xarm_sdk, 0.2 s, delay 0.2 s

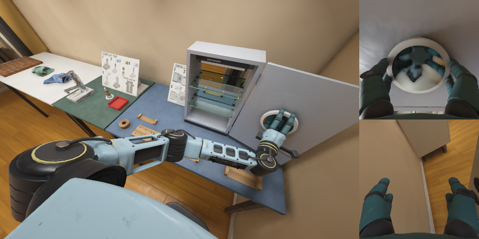R -76 -240 616, -89 -22 -40, -1 89 -46, 112, tips 19 -66 131, 19 66 131, -19 66 131, -19 -66 131. L 601 -163 1079, 99 -17 0, 0 0 -100, 111, tips 19 62 131, 19 -65 130, -19 -64 130, -19 63 131. Base. Camera 120 37 1479, 56 33 -76, 50 -87 0
right.set_servo_cartesian([-75.8, -239.8, 615.6, -131.2, -52.3, 138.6])
right.set_gripper_position(850)
right.move_thumb(18.6, -65.9, 131.2)
right.move_index(18.6, 65.7, 131.2)
right.move_middle(-18.6, 65.7, 131.2)
right.move_ring(-18.6, -65.7, 131.2)
left.set_servo_cartesian([600.8, -163.1, 1079.0, -89.8, 0.1, -99.7])
left.set_gripper_position(843)
left.move_thumb(19.1, 62.3, 130.5)
left.move_index(18.6, -64.7, 130.4)
left.move_middle(-18.6, -64.4, 130.3)
left.move_ring(-18.6, 62.6, 131.1)
base.move(0.0, 0.0, 0.0)

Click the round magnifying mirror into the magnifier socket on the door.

right.set_servo_cartesian([-76.8, -239.3, 615.8, -131.1, -52.3, 138.5])
left.set_servo_cartesian([619.1, -166.1, 1080.2, -89.8, 0.0, -99.7])
left.set_gripper_position(729)
left.move_thumb(18.1, 13.3, 130.5)
left.move_index(18.6, 8.8, 121.4)
left.move_middle(-18.1, 8.1, 121.3)
left.move_ring(-17.6, -6.4, 123.0)
